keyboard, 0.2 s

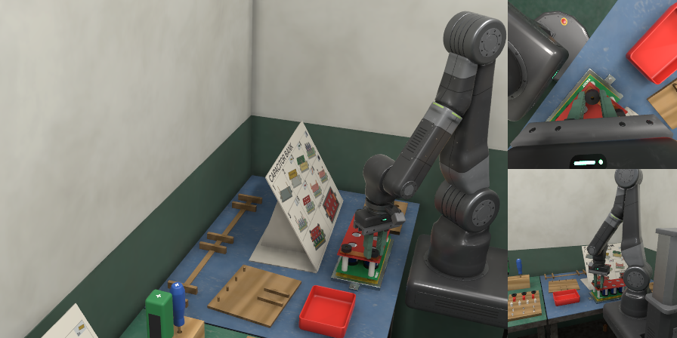R 320 887 1370, 0 100 0, -90 0 -43, 26. Base. Camera 1766, 1 43 90, 100 -2 0

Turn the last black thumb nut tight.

> e23 x26
